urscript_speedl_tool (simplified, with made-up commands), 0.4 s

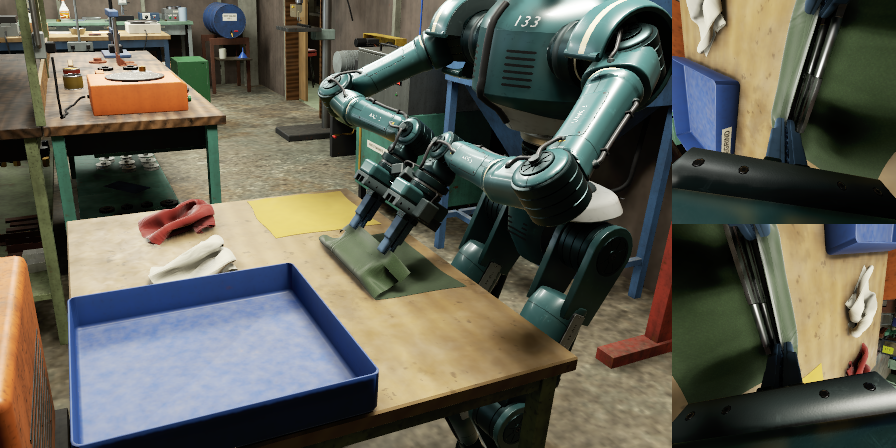R 51 456 1146, -53 82 -23, -75 -58 -33, 2. L 101 454 1024, -54 81 -22, 75 58 31, 2. Base. Camera 518, 1 37 93, 100 -2 0

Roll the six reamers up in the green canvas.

right: speedl(in_tool([0.001, -0.027, 0.014, -0.16, 0.01, 0.00]), a=5)
right: rq_move(255)
left: speedl(in_tool([0.001, 0.028, 0.013, 0.17, -0.01, -0.01]), a=5)
left: rq_move(255)
set_base([0.000, 0.000, 0.000])
